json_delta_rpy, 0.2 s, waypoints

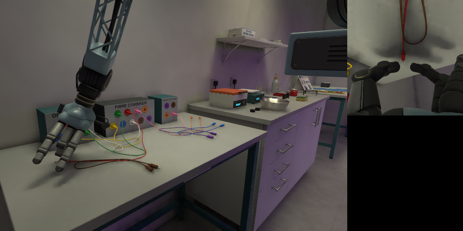R 757 444 41, 23 36 -91, -75 66 7, 23, tips 0 -24 158, 30 125 157, 0 22 160, -30 125 156. Camera 67 702 330, 62 -74 -24, -76 -65 2

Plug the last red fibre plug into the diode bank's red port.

{"arm": {"position": {"x": 0.2, "y": 0.1, "z": -16.2}, "rotation": {"roll": 0.3, "pitch": -0.2, "yaw": -0.3}, "thumb": {"thumb_x": 0.0, "thumb_y": -0.2, "thumb_z": 0.2}, "index": {"index_x": 0.0, "index_y": 0.6, "index_z": 0.1}, "middle": {"middle_x": 0.0, "middle_y": 0.3, "middle_z": 0.1}, "ring": {"ring_x": 0.0, "ring_y": -0.4, "ring_z": 0.5}}}
